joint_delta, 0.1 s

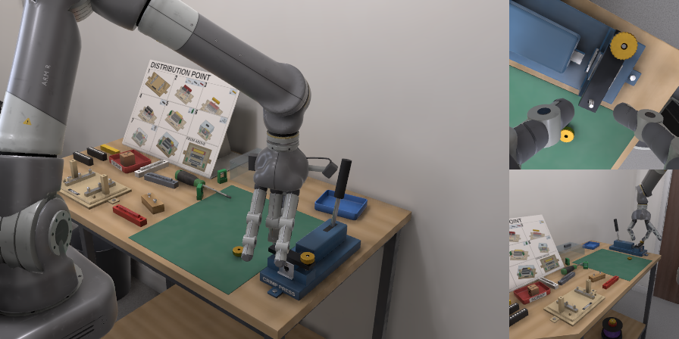R joints -37 25 -69 116 10 68 89, 480 -167 114, 0 0 -100, -90 -44 0, 37, tips 0 -32 176, 30 124 157, 0 29 178, -30 124 158. Torso joints 663. Camera -176 -710 637, 66 62 -42, 68 -73 0

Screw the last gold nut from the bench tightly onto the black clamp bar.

R509453555513454471347501t500499500i500500500m500500500r500500500
